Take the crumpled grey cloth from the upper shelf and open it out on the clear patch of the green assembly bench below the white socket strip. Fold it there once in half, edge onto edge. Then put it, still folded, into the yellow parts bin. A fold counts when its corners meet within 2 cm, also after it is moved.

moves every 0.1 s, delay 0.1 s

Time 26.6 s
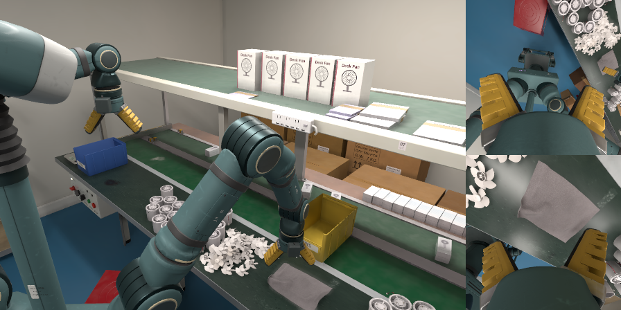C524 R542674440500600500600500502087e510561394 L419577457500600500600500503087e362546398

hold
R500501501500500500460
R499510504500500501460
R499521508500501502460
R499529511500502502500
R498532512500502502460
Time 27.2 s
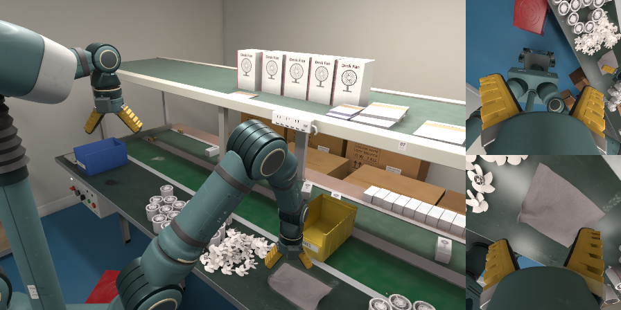C524 R541682443498600500600502501060e514566399 L419577457500600500600500503087e361546398

R498530510500502502460
R498526507500501502460e515519512
R498522504500500501460e512515508
R498518502500500500470
R498513501
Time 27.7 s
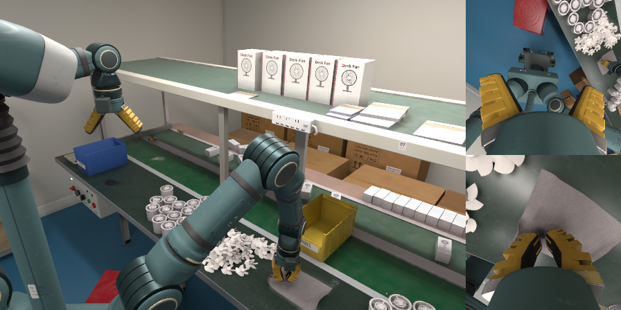C524 R540695446495600500600505499000e521575405 L419577457500600500600500503087e361546398

R498510500
hold
hold
R500500500
hold
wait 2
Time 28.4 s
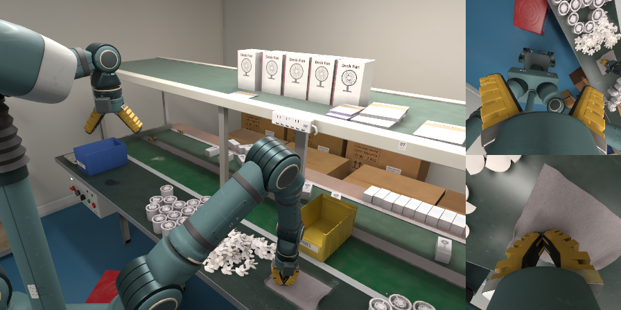C524 R540697446496600500600504499000e522577407 L419577457500600500600500503087e361546398

R494500500500500500540
R488501500500500500540
R485501501500500500540
R486500500500500500540
R489501500500500500535
R492502500
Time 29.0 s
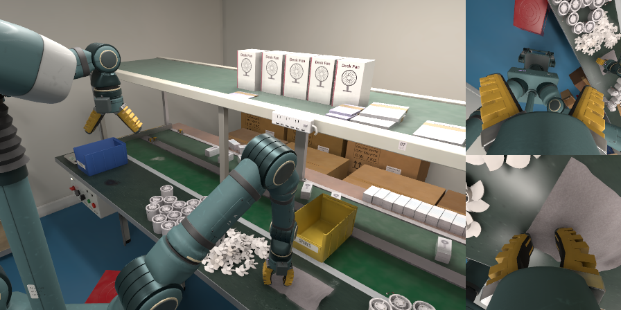C524 R534697446496600500600504499049e519575408 L419577457500600500600500503087e361546398

R495501500
R498501500
hold
hold
R500491500
